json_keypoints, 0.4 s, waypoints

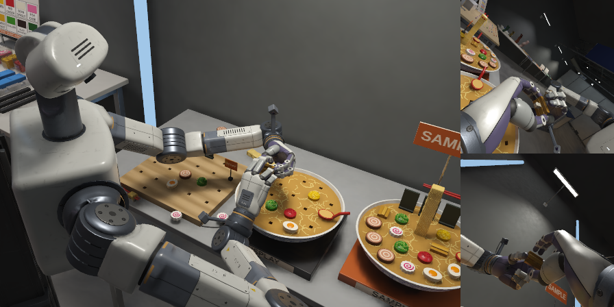R 521 -5 240, 86 51 -2, -2 7 100, 38, tips 15 21 124, 23 73 125, 6 74 125, -10 40 66, -21 39 60. L 532 1 237, -87 -50 0, -50 86 -9, 36, tips 16 -21 124, 24 -72 125, 6 -72 125, -10 -43 56, -22 -42 50. Base. Camera 44 -757 888, 36 74 -56, 91 -42 3
{"right": {"points": [417.8, -66.2, 242.1, 521.8, -7.3, 211.5, 520.4, -3.2, 269.1], "thumb": [14.5, 20.5, 123.9], "index": [23.3, 73.1, 125.1], "middle": [5.9, 73.5, 125.0], "ring": [-9.9, 40.0, 66.3], "little": [-21.4, 39.5, 59.5]}, "left": {"points": [636.2, 61.5, 237.0, 518.3, 25.8, 234.7, 546.5, -22.9, 239.5], "thumb": [15.5, -20.9, 124.2], "index": [23.9, -72.4, 125.1], "middle": [6.1, -72.3, 125.0], "ring": [-10.0, -43.2, 55.6], "little": [-21.8, -41.5, 50.5]}, "base": [0.0, 0.0, 0.000]}

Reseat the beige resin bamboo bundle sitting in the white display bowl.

{"right": {"points": [417.2, -66.7, 242.3, 521.2, -7.6, 215.2, 519.9, -3.9, 265.8], "thumb": [14.5, 24.5, 123.9], "index": [23.3, 69.1, 125.1], "middle": [5.9, 69.5, 125.0], "ring": [-9.9, 40.0, 66.6], "little": [-21.1, 39.5, 59.6]}, "left": {"points": [636.0, 61.3, 237.2, 521.7, 19.3, 235.5, 542.6, -16.9, 239.1], "thumb": [17.8, -44.0, 118.2], "index": [22.5, -59.8, 122.4], "middle": [6.3, -60.5, 121.2], "ring": [-10.1, -43.5, 55.4], "little": [-21.1, -40.8, 51.0]}}
